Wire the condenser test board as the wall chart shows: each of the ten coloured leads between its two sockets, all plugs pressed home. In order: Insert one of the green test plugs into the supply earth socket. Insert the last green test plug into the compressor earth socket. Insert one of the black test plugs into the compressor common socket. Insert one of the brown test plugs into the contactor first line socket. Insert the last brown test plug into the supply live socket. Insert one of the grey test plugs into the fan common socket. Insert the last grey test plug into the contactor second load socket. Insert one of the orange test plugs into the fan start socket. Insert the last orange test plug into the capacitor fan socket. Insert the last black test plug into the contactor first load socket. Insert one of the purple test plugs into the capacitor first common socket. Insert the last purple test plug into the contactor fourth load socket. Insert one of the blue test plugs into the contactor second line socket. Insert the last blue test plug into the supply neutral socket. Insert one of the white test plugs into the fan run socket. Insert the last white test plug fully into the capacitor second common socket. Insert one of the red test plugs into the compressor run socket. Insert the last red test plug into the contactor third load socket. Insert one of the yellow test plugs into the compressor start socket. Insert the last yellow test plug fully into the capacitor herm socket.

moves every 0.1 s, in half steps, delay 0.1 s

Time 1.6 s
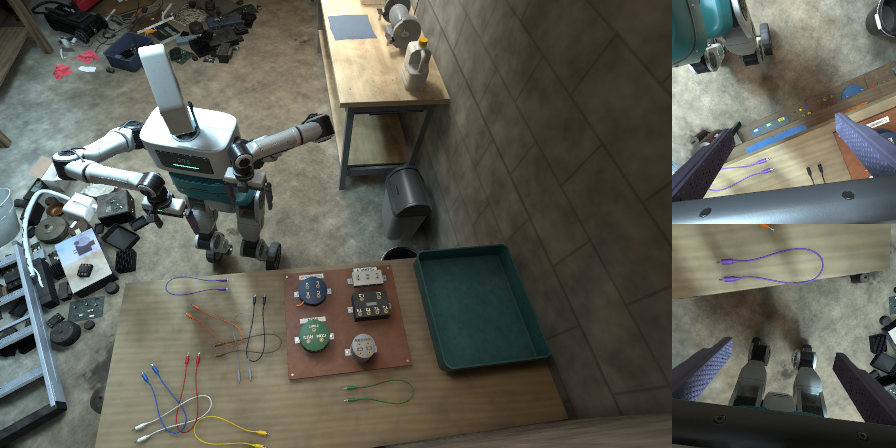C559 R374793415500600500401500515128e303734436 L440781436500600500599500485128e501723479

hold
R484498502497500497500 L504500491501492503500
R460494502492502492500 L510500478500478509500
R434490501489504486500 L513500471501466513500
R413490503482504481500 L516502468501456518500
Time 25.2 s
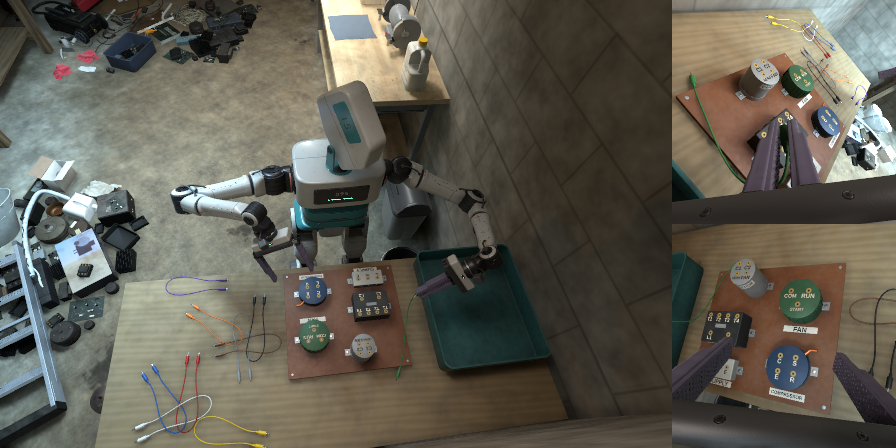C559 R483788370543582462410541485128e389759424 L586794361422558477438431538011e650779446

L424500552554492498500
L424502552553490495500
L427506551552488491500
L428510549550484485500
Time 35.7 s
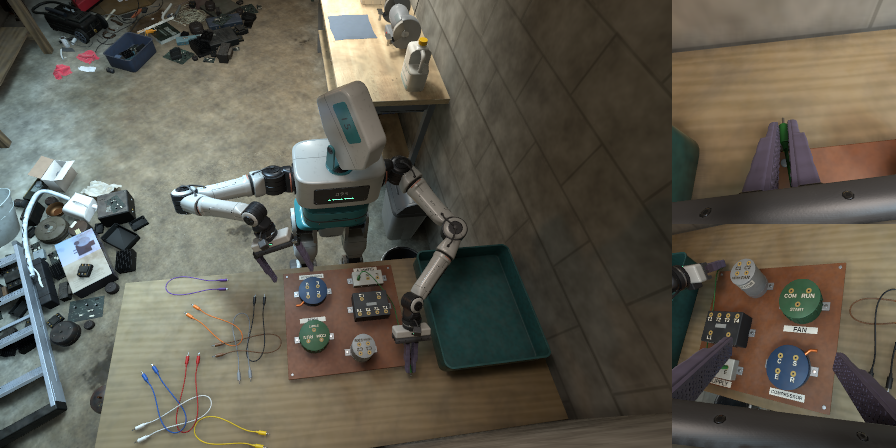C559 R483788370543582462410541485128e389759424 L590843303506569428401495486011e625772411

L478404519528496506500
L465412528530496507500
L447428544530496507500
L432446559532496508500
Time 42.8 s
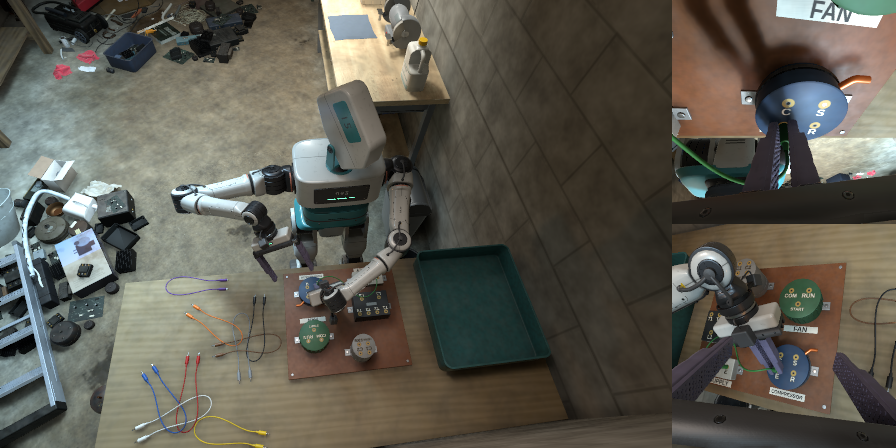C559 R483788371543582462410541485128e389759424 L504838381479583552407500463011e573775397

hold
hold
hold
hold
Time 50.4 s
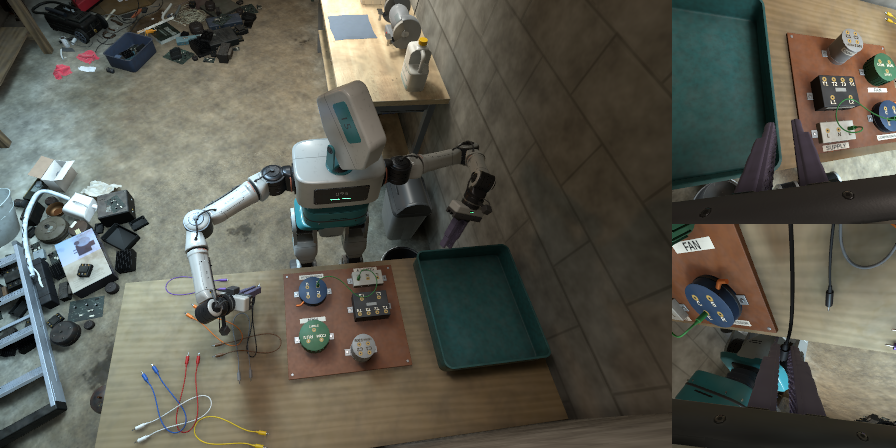C559 R446816368545572553411534529011e399765406 L619787402471582451409460487020e651768500

R475428502500528476500
R475428502502528477500
R473428501502530477500
R473430501504530476500
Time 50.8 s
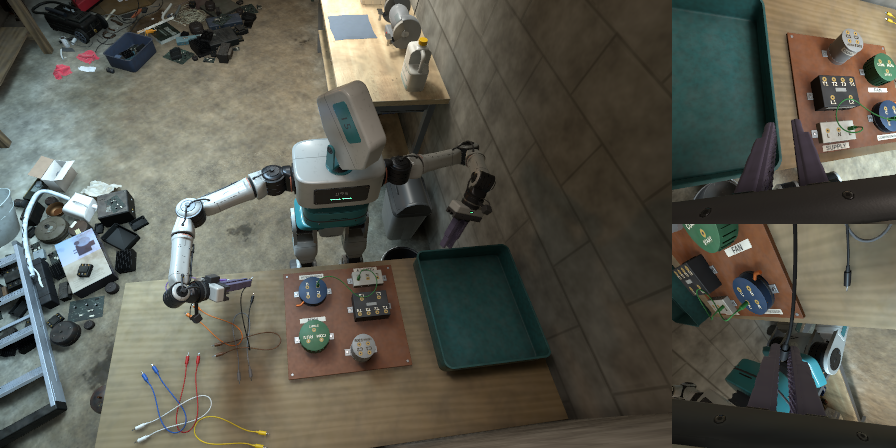C559 R440800369568562540427549548011e392764417 L619787402471582451409460487020e651768500

R473428501506530476500
R473428501508530477500
R474428504508532477500
R472428503510532478500
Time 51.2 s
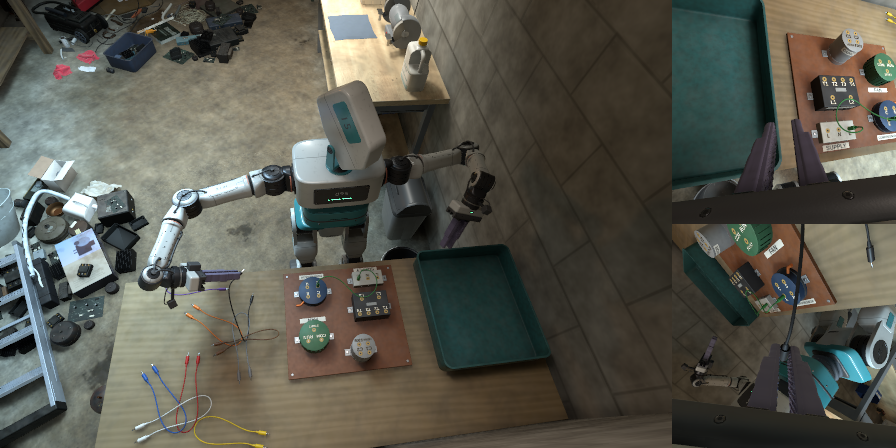C559 R435786369583549526447556563011e388765424 L619787402471582451409460487020e651768500

R473426501511532476500
R473426501512532477500
R471426500514534478500
R471424500516534479500
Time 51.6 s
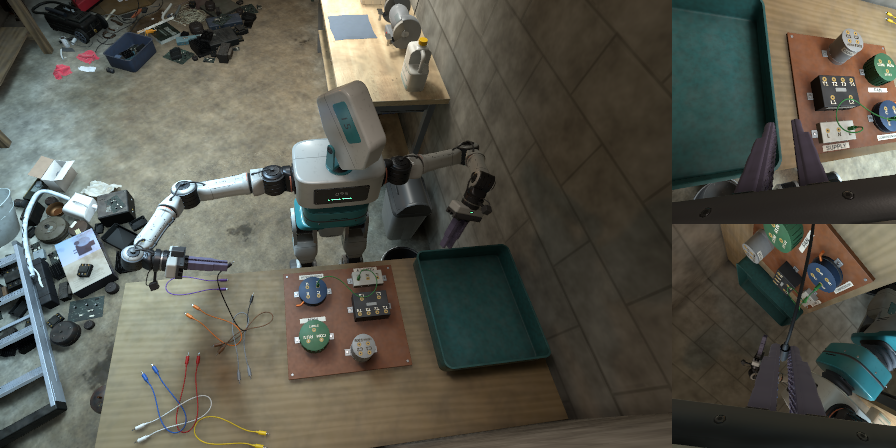C559 R428767369595530504479556580011e384766437 L619787402471582451409460487020e651768500

R475422498517532477500
R477422492519532478500
R486426478521534479500
R497432462522534479500
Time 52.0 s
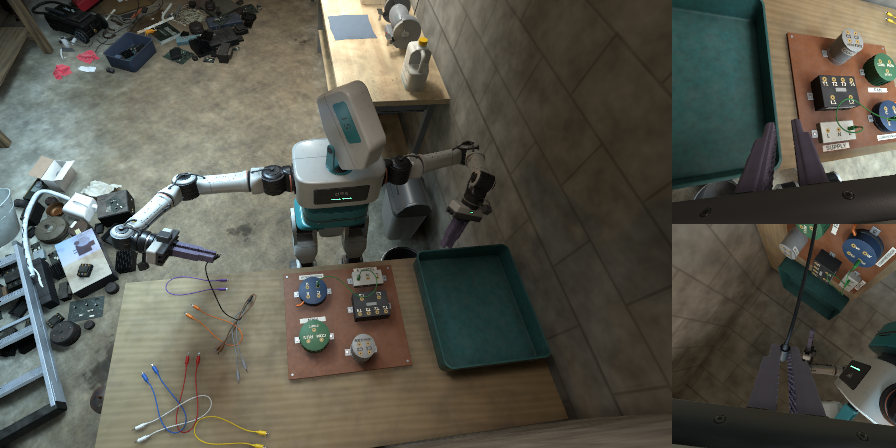C559 R423750367597515482510544589011e382766445 L619787402471582451409460487020e651768500

R515448443525534478500e499508513
R529466430526534476500e500510511 Le502504496
R539482423528534477500
R542490420529534478500
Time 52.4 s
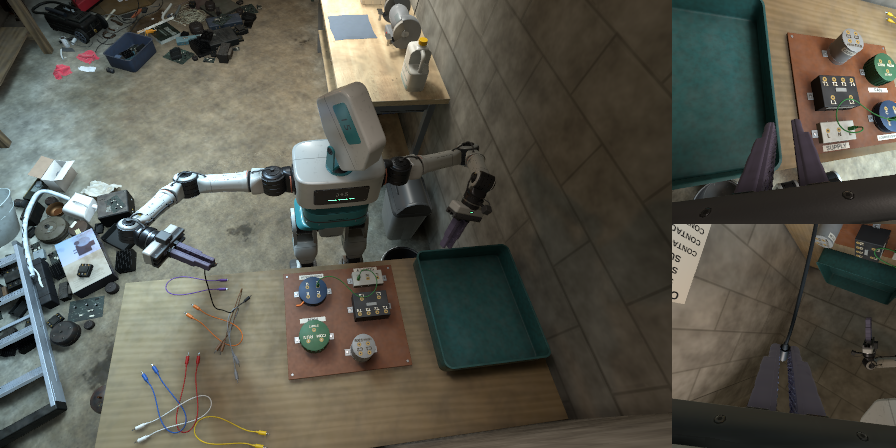C559 R429741353592506460538521590011e382768447 L619787402471582451409460487020e652768499

R545496419533534480500
R547498418535534481500
R548498416535534481500
R549498415538532480500
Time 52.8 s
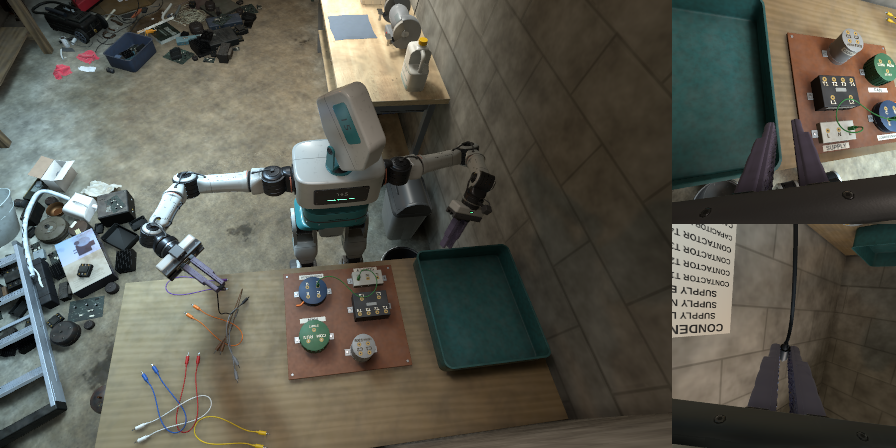C559 R438740337581505442558495581011e382767446 L619787402471582451409460487020e652768499

R549498415539530480500e512484444
R550498413541530481500e518478436 Le501500503
R553500416543530482500e524470427
R558506419543528482500e532462422
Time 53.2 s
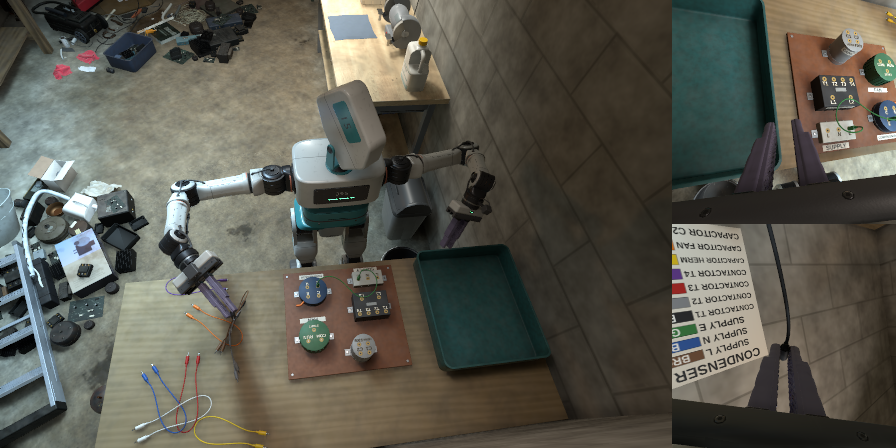C559 R450739316566516427572458556011e386762429 L619787402471582451409460487020e651768500

R561522437545528483500e532464433
R564544469546526485500
R562562504546524485500
R549568533547522484500
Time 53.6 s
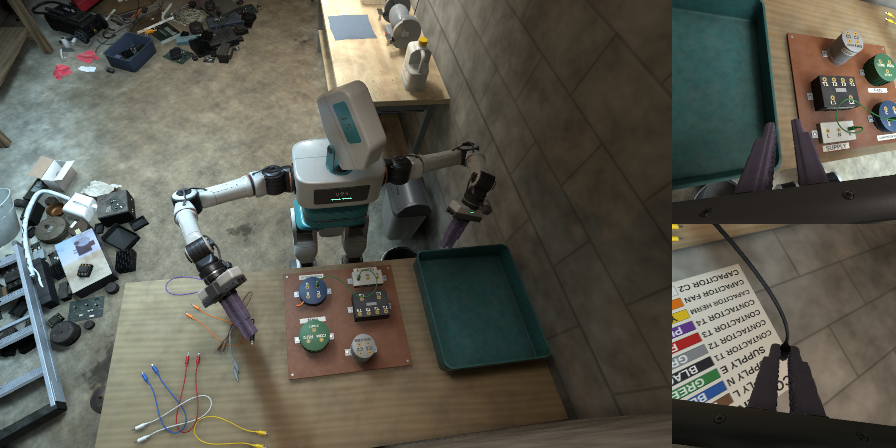C559 R464748309555535424573435523011e392756418 L619787402471582451409460487020e652768499

R541570551549518484500
R536570556548516486500
R536568556548514486500
R536566556550514487500
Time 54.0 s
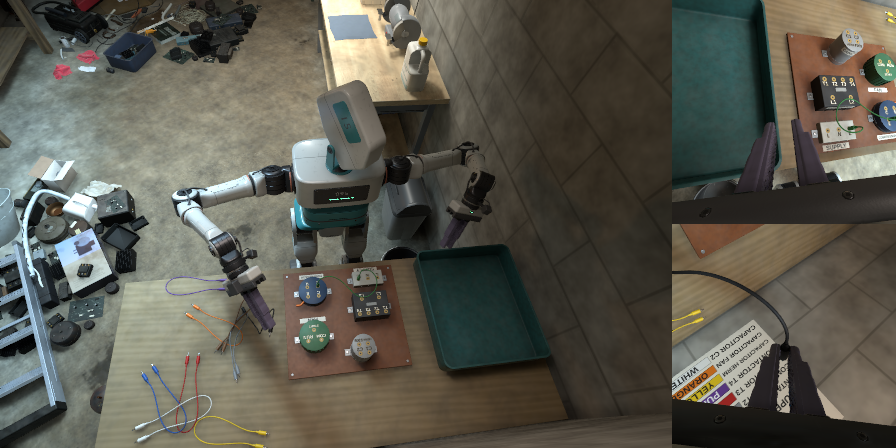C559 R472761319551552431567426493011e392755418 L619787402471582451409460487020e652768499

R535566553549512489500
R535564553546508490500e510490487
R534562552546506490500e510490487
R534560552546506490500
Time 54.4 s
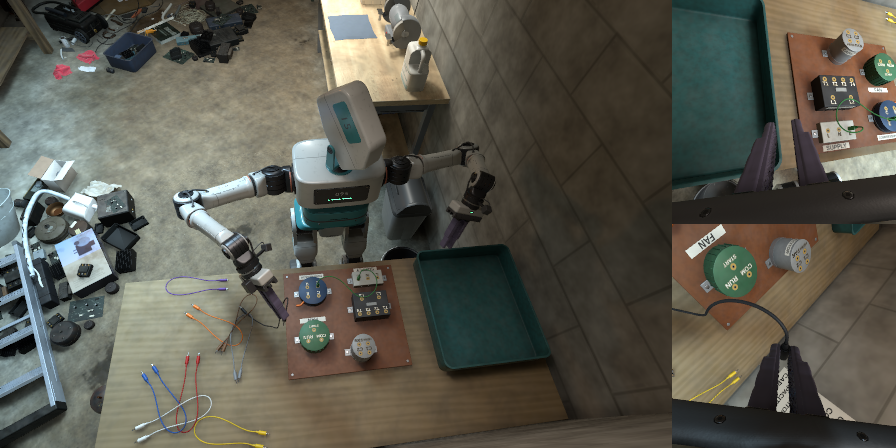C559 R480776331551570450558429461011e394753415 L619787402471582451409460487020e652768499

R534560552545504492500
R532560551543502493500
R531558549543502493500
R531560549543500493500
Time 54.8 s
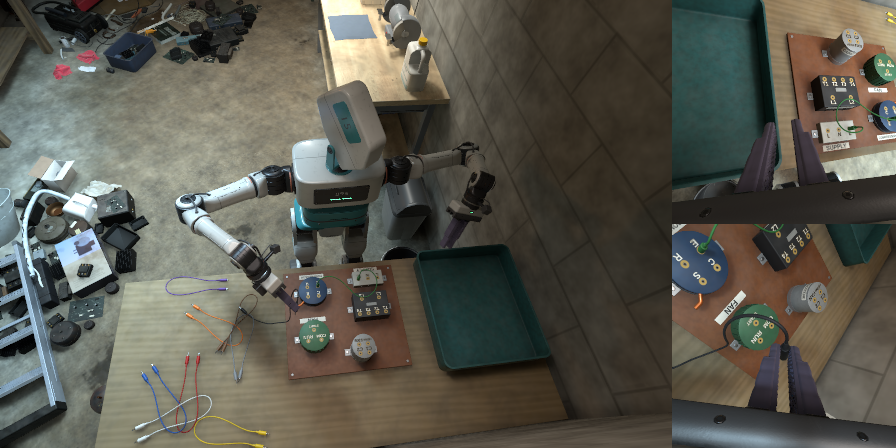C559 R488791344555580477552446434011e398754410 L619787402471582451409460487020e652768499

R533558550543498493500
R532556547542496495500
R532556547540494494500
R530556546538494493500
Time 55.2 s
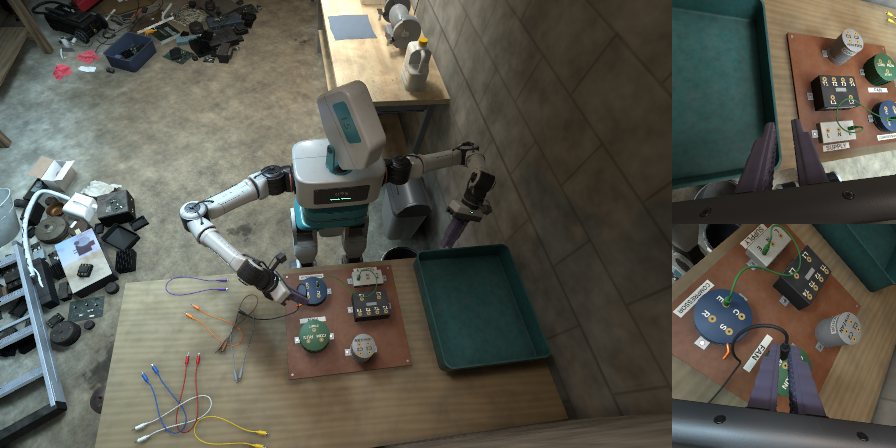C559 R494802353558581502552464422011e401756405 L619787402471582451409460487020e652768499

R523542537530496496500
R510520517
hold
hold
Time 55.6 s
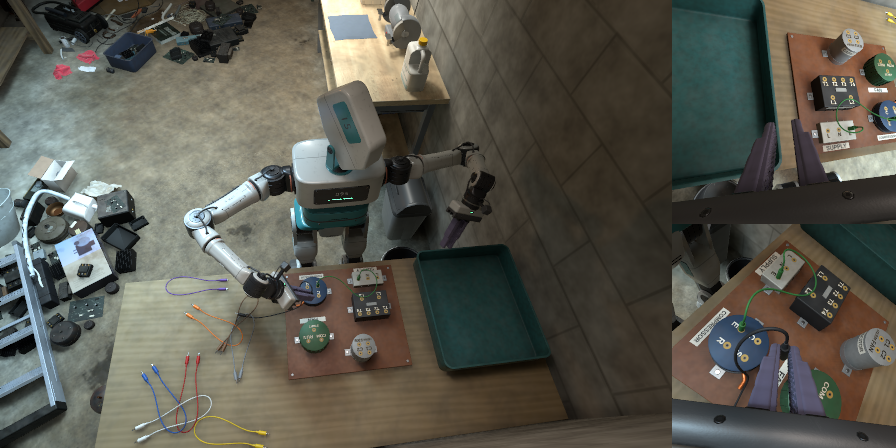C559 R498810359560578517553477418011e404759401 L619787402471582451409460487020e652768499

hold
hold
R515524520517496497500
R528548541533490495500e528518471
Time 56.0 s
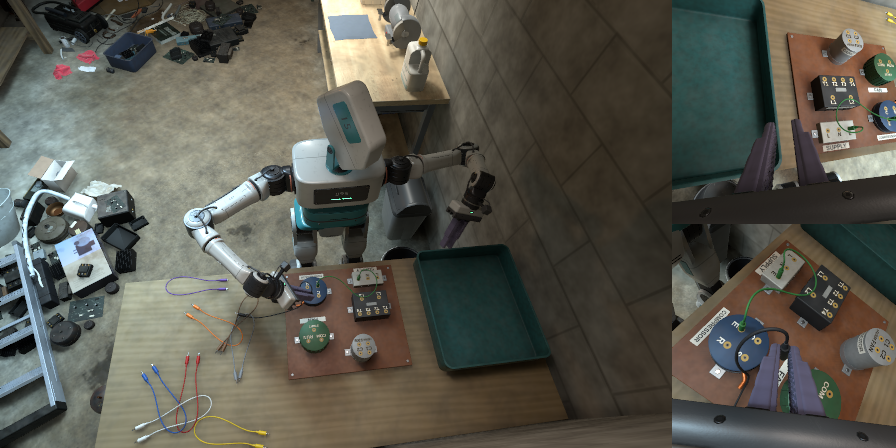C559 R499811361560577522554481418011e405761400 L619787402471582451409460487020e652768499

R531560544537488497500
R526560540532490497500
R517558530521494496500
R509550515512496499500
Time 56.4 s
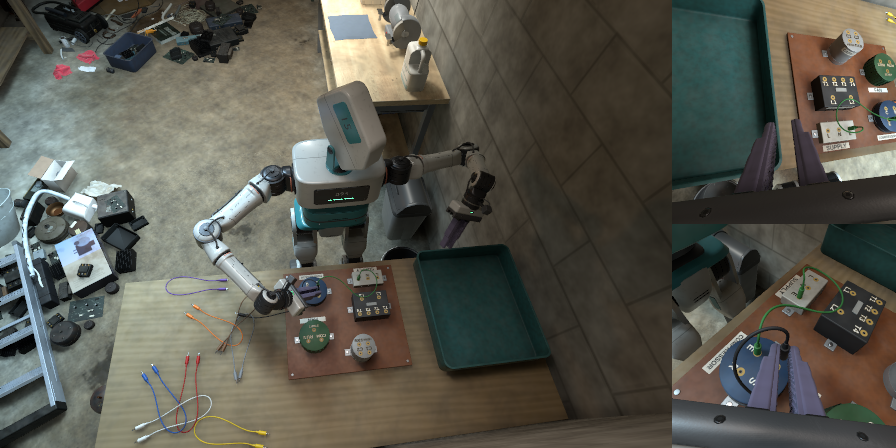C559 R504823369560568543560498420011e411765394 L620787402471582451409460487020e652769499

R502536505504498500500
R500524500
R500512500
R500504500
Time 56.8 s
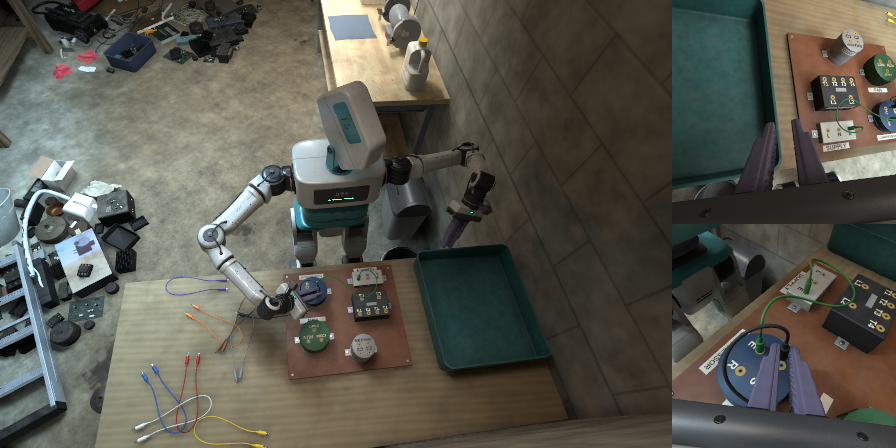C559 R505830371560566545561500420011e413770393 L619787402471582451409460487020e652769499

hold
hold
hold
hold
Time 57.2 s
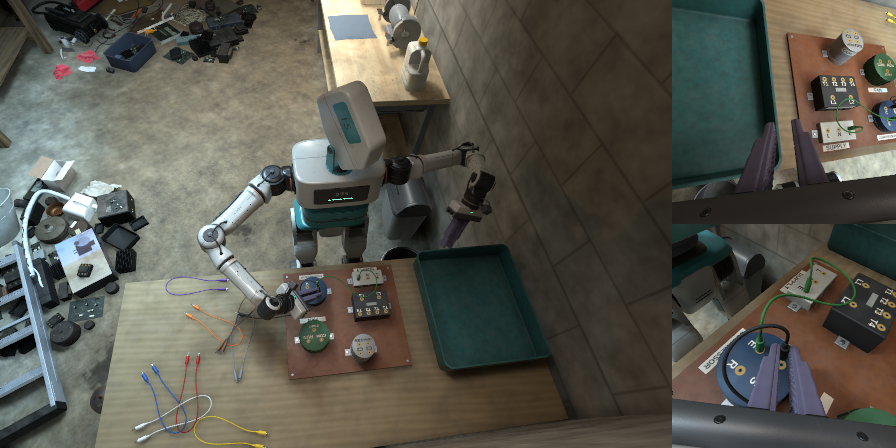C559 R505831371560566545561500420011e413770393 L619787402471582451409460487020e652769499

hold
hold
hold
hold
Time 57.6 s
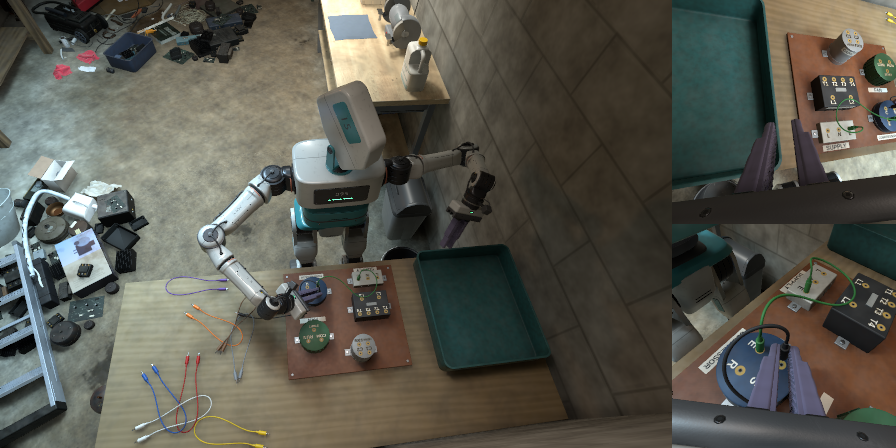C559 R505830371560566545561500420011e413770393 L619787402471582451409460487020e652769499

R500502500
R498506499
R498508499
R500510500
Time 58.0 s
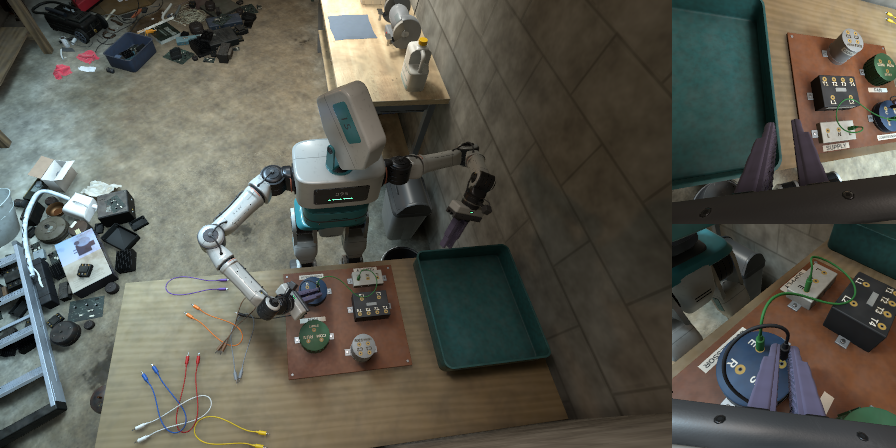C559 R505831370560566545561500420011e413770393 L619787402471582451409460487020e652769499

R500510500
R500510500
R500510500
R500510500
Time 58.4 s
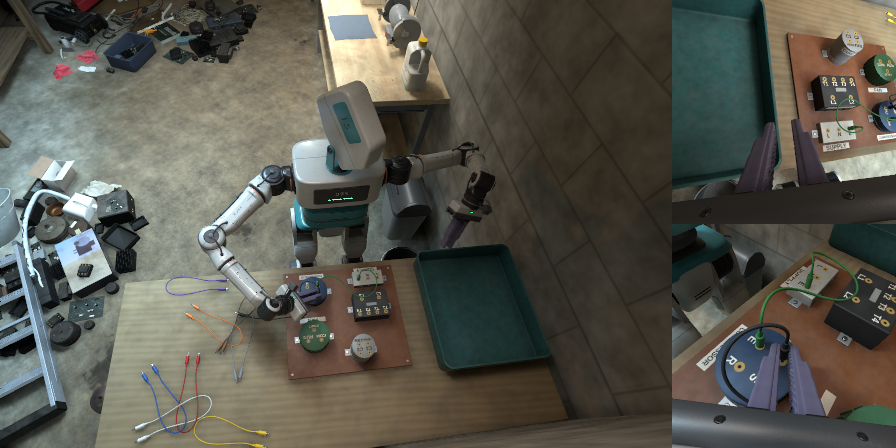C559 R505833370560566545561500420011e414771392 L619787402471582451409460487020e652769499

R500514500500500500500
R500518500
R498518499
R498516499
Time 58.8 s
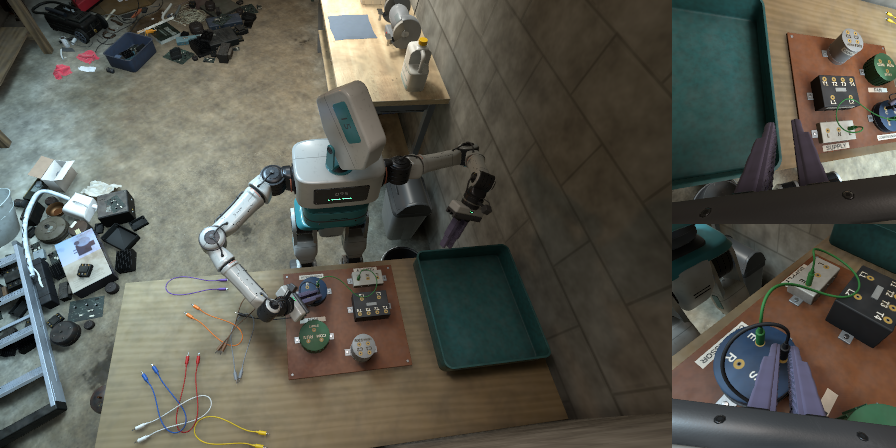C559 R505835370560565546561500421011e414773392 L619787402471582451409460487020e652769499

R498520499
R496522498
R496526498
R496524498
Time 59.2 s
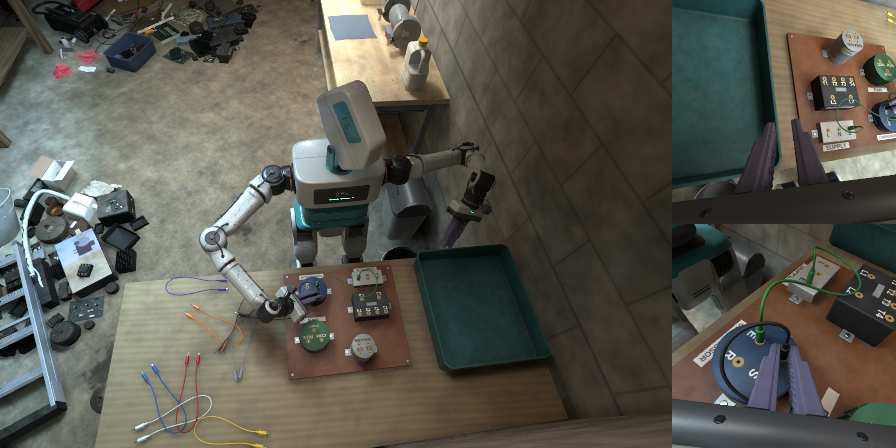C559 R505837370561565546561500421011e414773392 L619787402471582451409460487020e652769499

R495528496
R495532496
R499502497500500500500
R498500499498500504500
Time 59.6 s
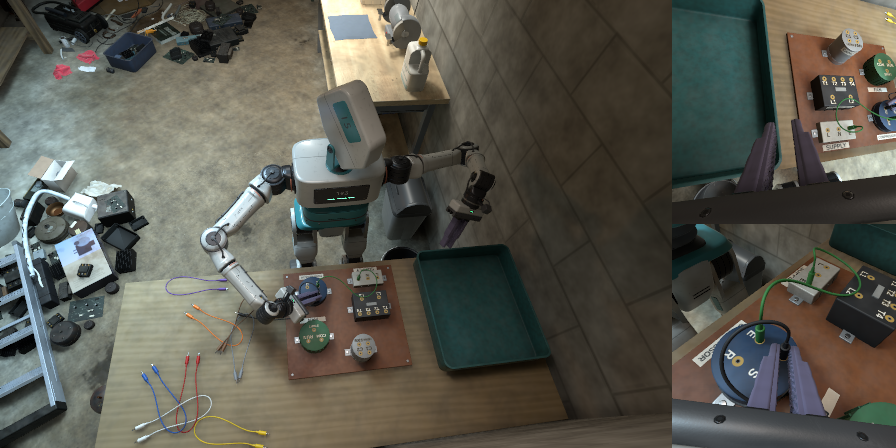C559 R505837370562563547561499421011e415774392 L620787402471582451409460487020e652769499

hold
hold
hold
hold
R498502499499502502510
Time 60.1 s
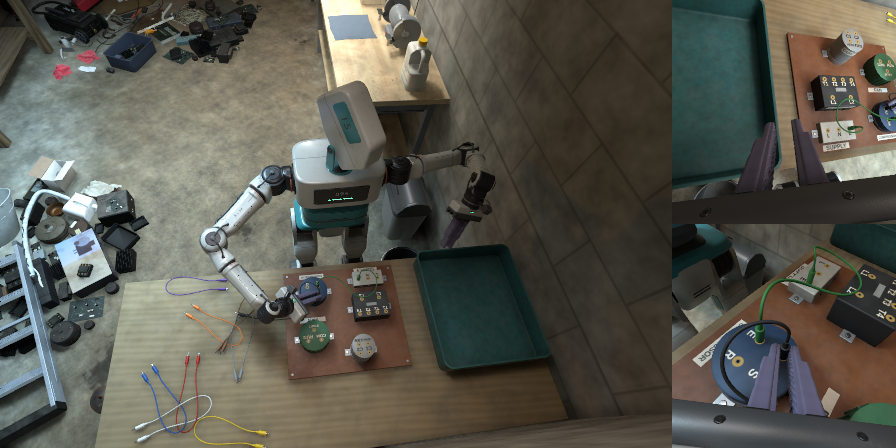C559 R505837370561565546561500421011e414774392 L619787402471582451409460487020e652769499

R498502499498502504509
hold
hold
hold
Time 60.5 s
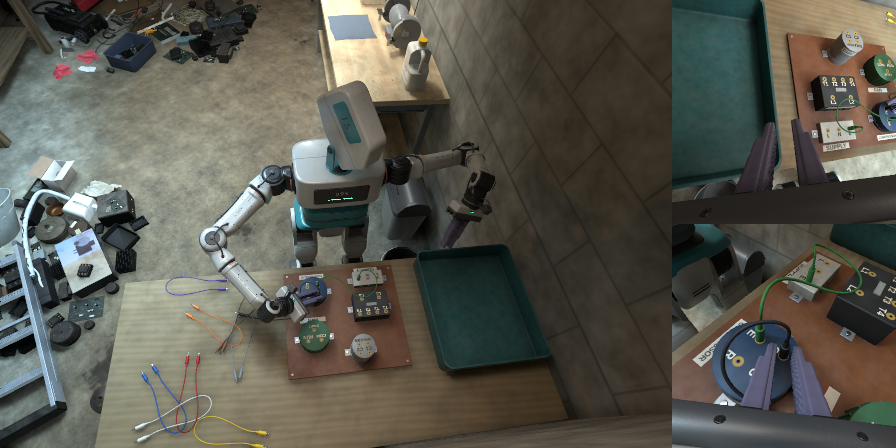C559 R504837370560566546560500420020e414773392 L619787402471582451409460487020e652769499

hold
R498496499
R485482489
R468464475
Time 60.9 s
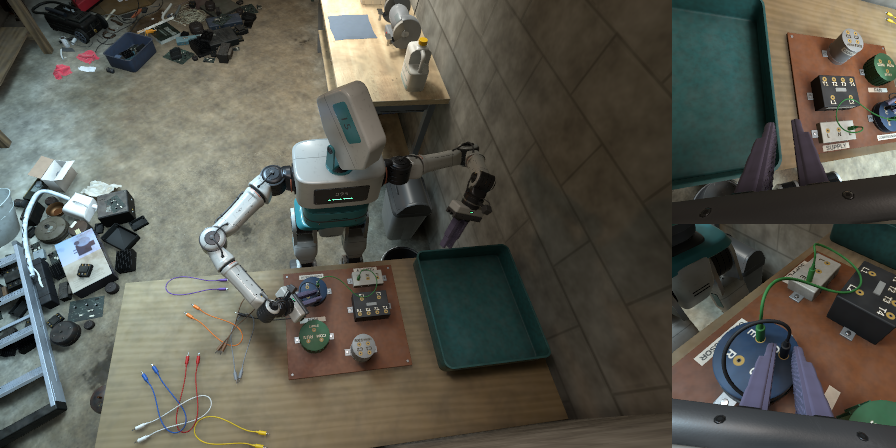C559 R503835369560566545560500420020e414773393 L619787402471582451409460487020e652769499

R453446464
R441436456
R435444458498502510500
R435458464496504520500
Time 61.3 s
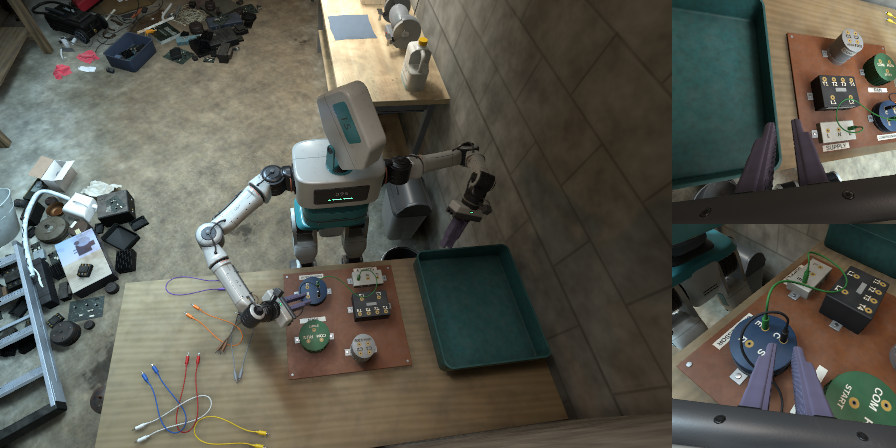C559 R492824361560567545560500420020e412769393 L619787402471582451409460487020e652769499

R447478476492508527500
R459498488489510535500
R465508495490510537500
R467510496490510537500
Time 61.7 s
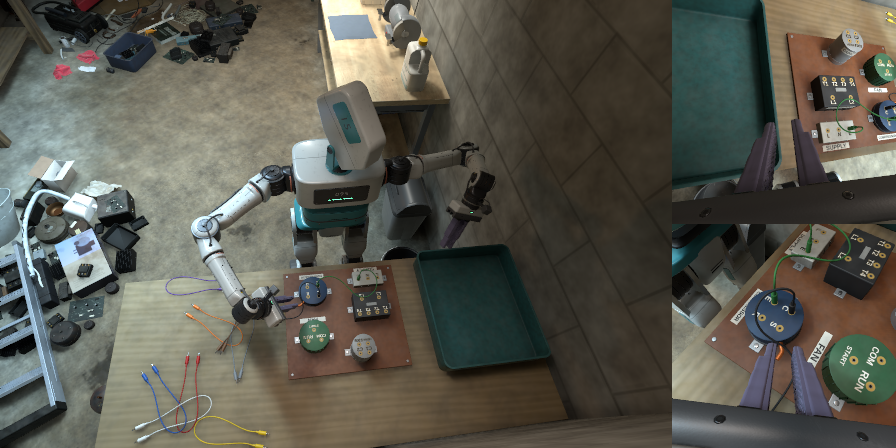C559 R481821357545581536554508416020e410762395 L619787402471582451409460487020e652769499

R469512497489510539500
R469510495489510539500e505466502
R469510495488510536500
R469510497488510536500
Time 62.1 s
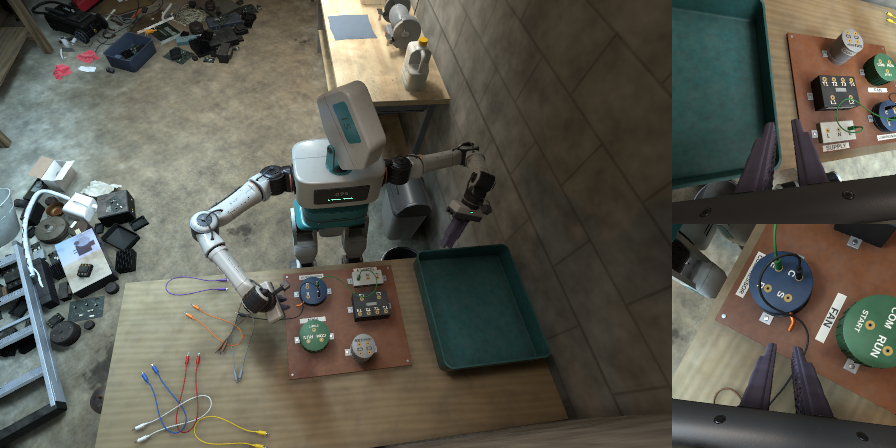C559 R474823356522594526543514411020e411755396 L619787402471582451409460487020e652769499

R470512498490512537500
R470512498490512537500
R470514498489510539500
R470512498489510539500
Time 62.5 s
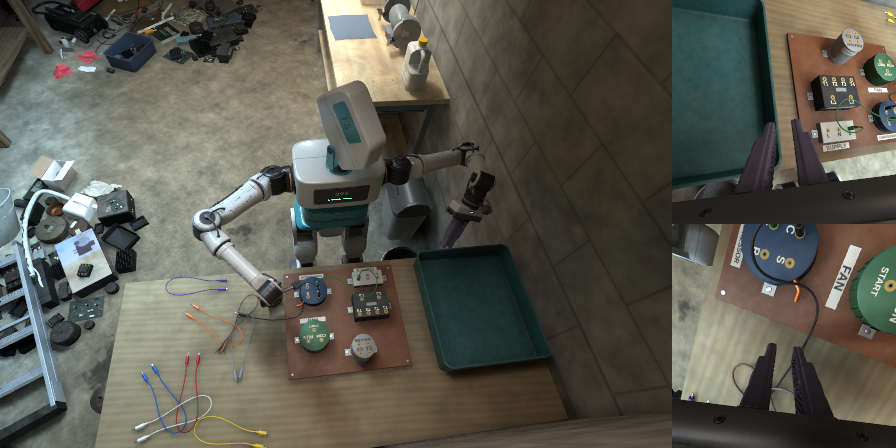C559 R466826355493598516529517406020e415750394 L619787402471582451409460487020e652769499

R470514498490510537500
R470514498490510537500
R470516498488510536500
R472516499488510536500e545490478
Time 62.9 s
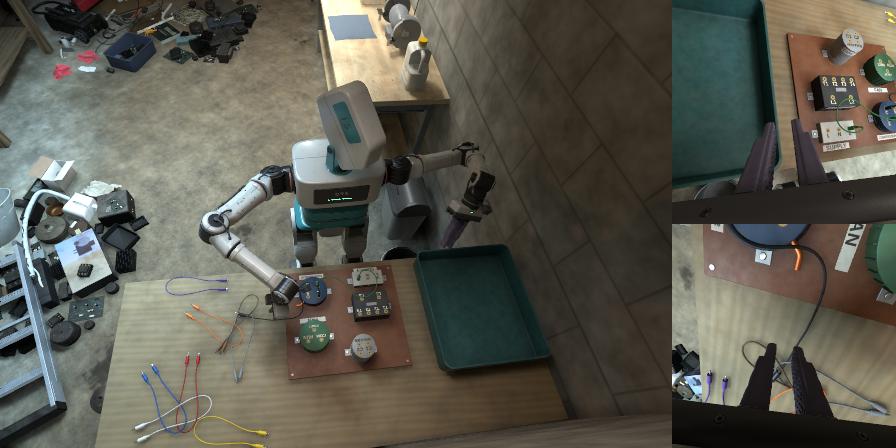C559 R460829354469595510518516403020e421747391 L619787402471582451409460487020e652769499

R472516499490512537500
R471516496490512537500
R473520497490510537500
R472520499490510537500
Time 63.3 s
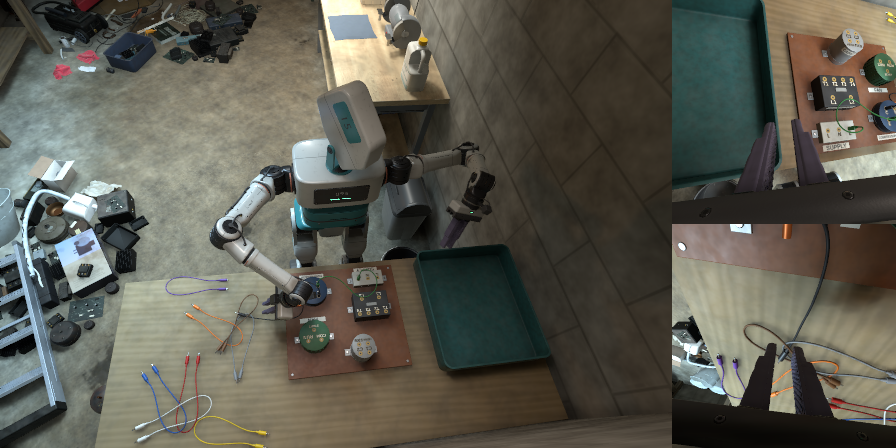C559 R453833354441581506504510401020e434748384 L619787402471582451409460487020e652768499

R474520499487510538500
R474522499488510536500
R475524498491510531500
R477524498493508525500
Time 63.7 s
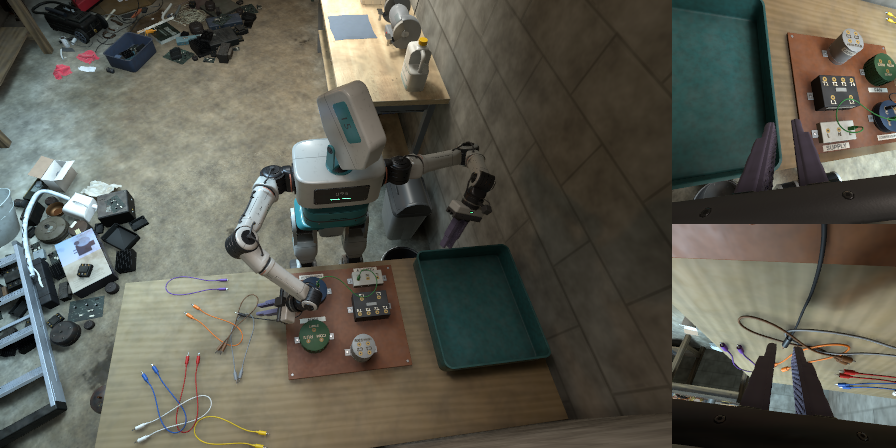C559 R447838353422562506494501400020e445754380 L619787402471582451409460487020e652768499

R487514501496504514500
R496504500498500504500
hold
hold
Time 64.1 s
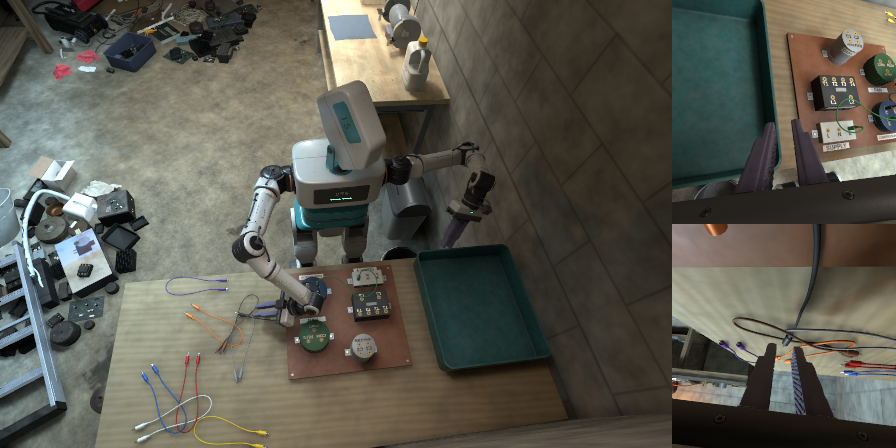C559 R445840354418557506492499400020e448757379 L619787402471582451409460487020e652768499

R490494489502490495492
R476486476506478487500
R467484470509470484500
R466488469511464481500
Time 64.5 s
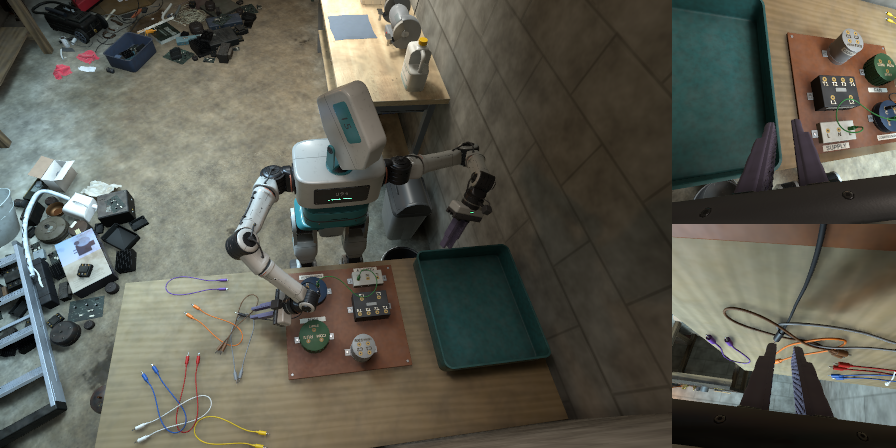C559 R442838350422562499503502400015e443753381 L619787402471582451409460487020e652768499

R466490467511462481500e412484535
R465492465511460481500e405502541
R464496464512460479500e404514547
R463496466512462479500e409522551
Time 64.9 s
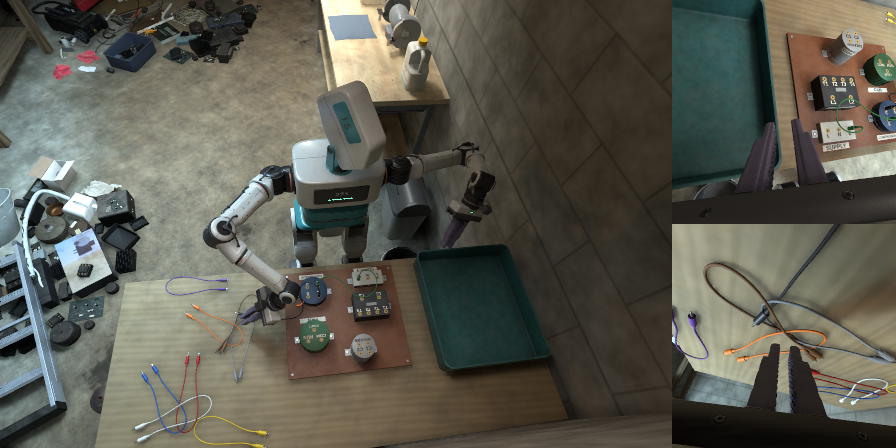C559 R434836342435574483534508406012e425750388 L619787402471582451409460487020e652769499

R463500466509462480500e419524554
R465504467509460480500e426526557
R465506467511460481500e439524554
R463508466511460481500
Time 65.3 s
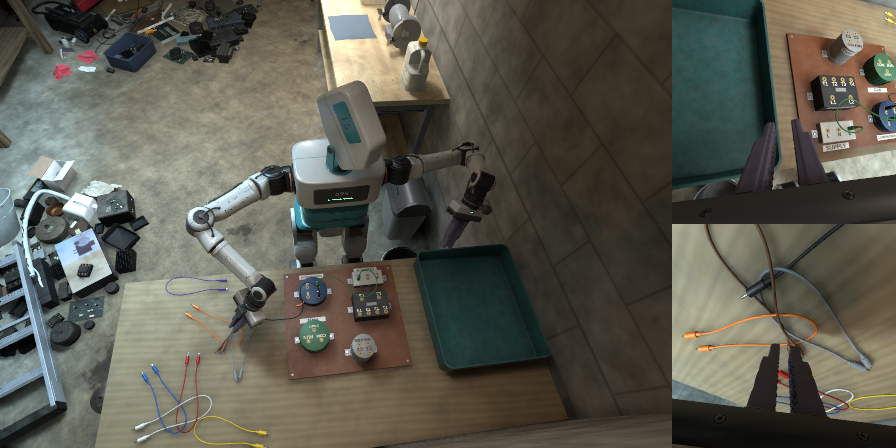C559 R426836335455585473561508421012e406755400 L619787402471582451409460487020e652769499

R465512465509460480500
R466514467509462480500
R469520471509468484500
R474520475506474487500
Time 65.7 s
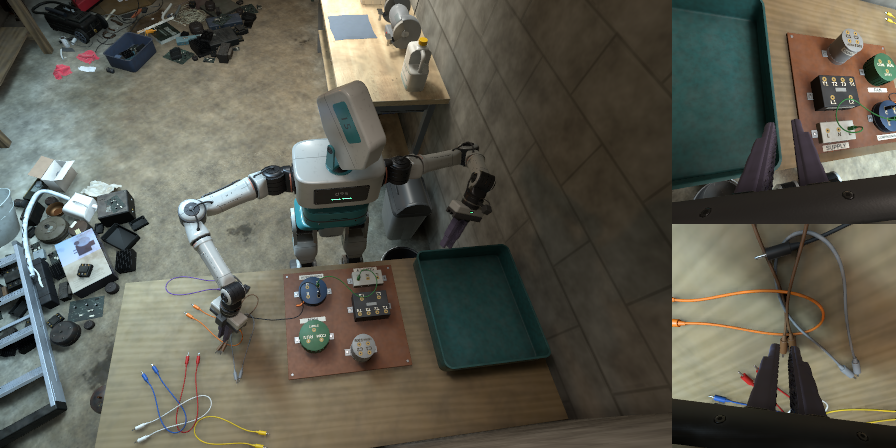C559 R418840326479593470583502445012e397759410 L619787402471582451409460487020e652769499

R485512485503486493500
R495504496501496498500
hold
hold
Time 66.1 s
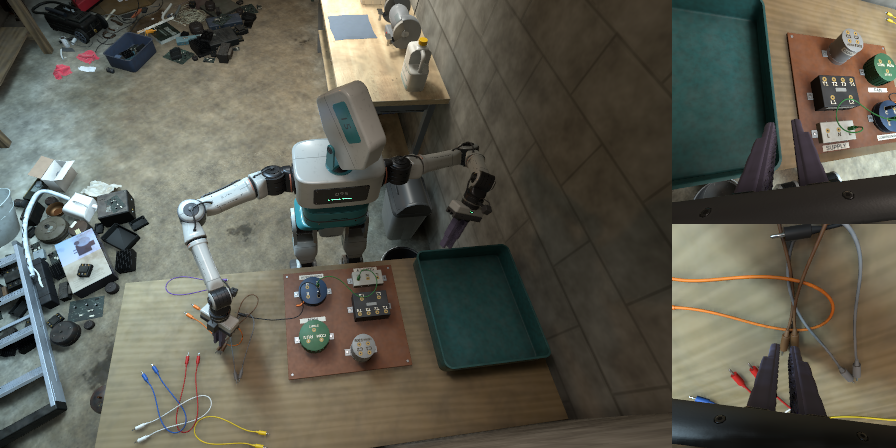C559 R416841324484594471587500450012e396760411 L619787402471582451409460487020e652769499

R492506488
R485514476
R479524469499502502500
R479530469499504502500
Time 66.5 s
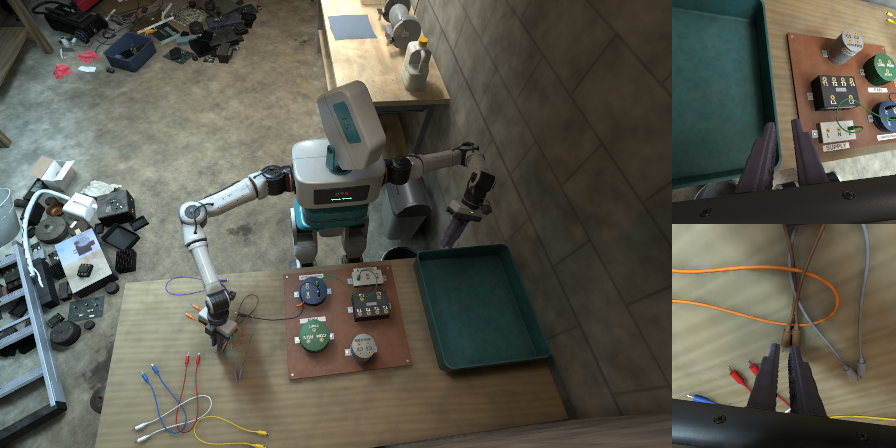C559 R413844321483594471587500450012e397761409 L619787402471582451409460487020e652769499

R485530476
R491526485
R496518494
R498510499
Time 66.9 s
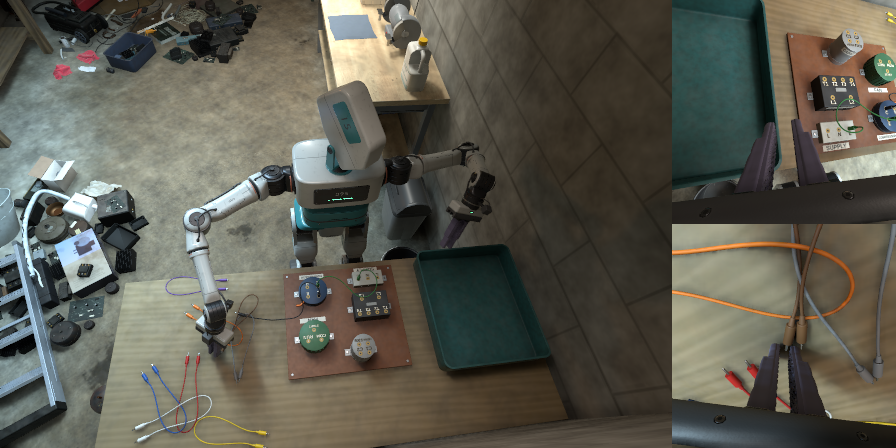C559 R410850316482594471586500449012e401763404 L619787402471582451409460487020e652769499

R500506500
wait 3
R500500500500500500488
hold
hold
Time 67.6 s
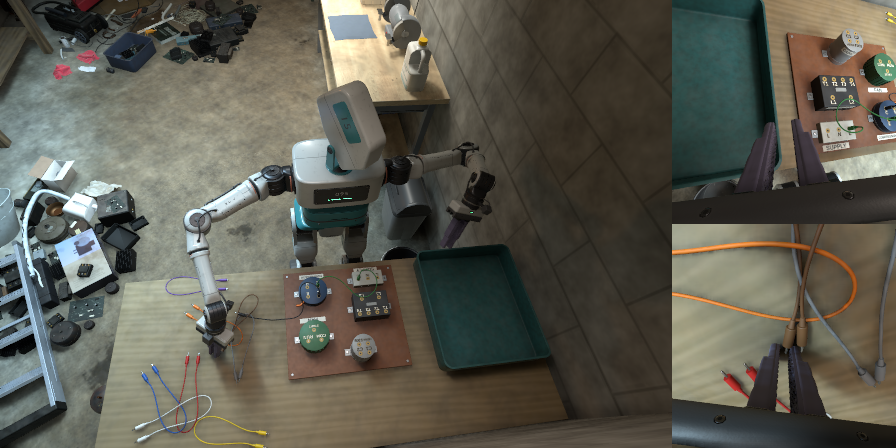C559 R410851316482594471586500449012e401764404 L619787402471582451409460487020e652769499

hold
hold
hold
R494498504500506500500
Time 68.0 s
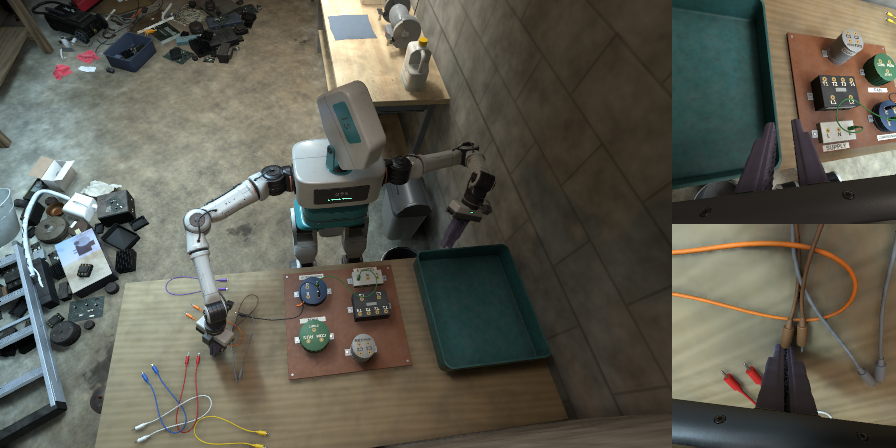C559 R410851316482594471586500449002e401764404 L619787402471582451409460487020e652769499

R485496513500518500500
R473496521498532499500e495490506
R464498526500542500500
R466500527500534500500
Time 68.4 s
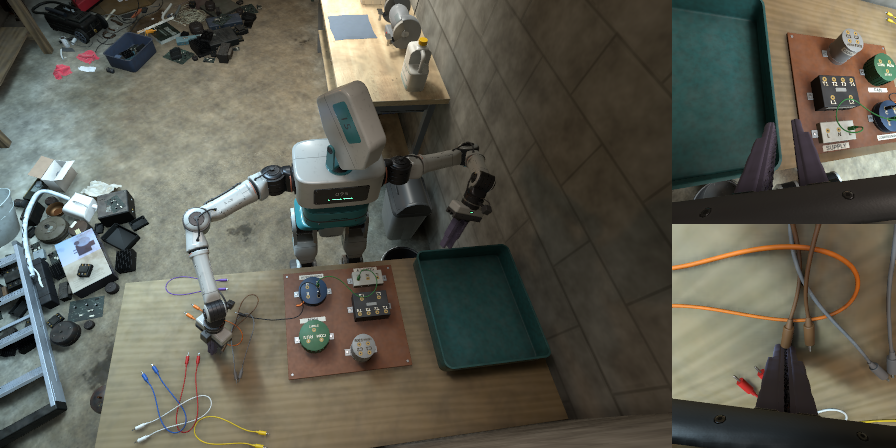C559 R407851319479594473578500437002e400763405 L619787402471582451409460487020e652769499

R472502523500516500500
R482502516
hold
R499500502502500501500
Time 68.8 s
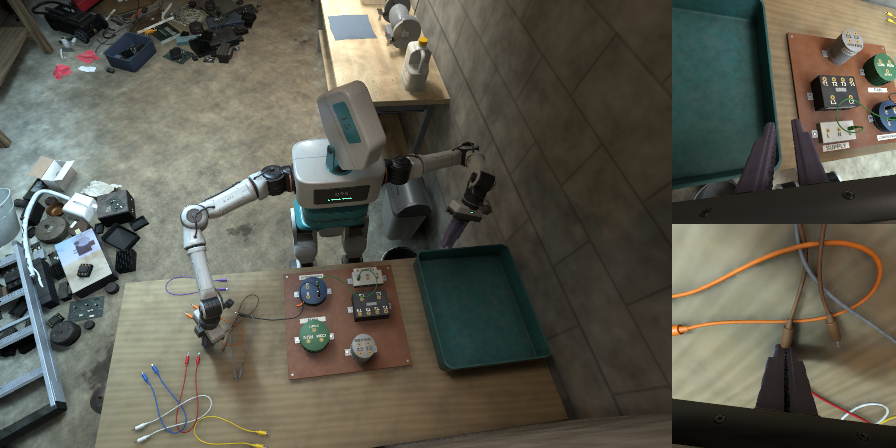C559 R401851324475594476567499426002e398763408 L619787402471582451409460487020e652768499

R500500500
hold
hold
hold
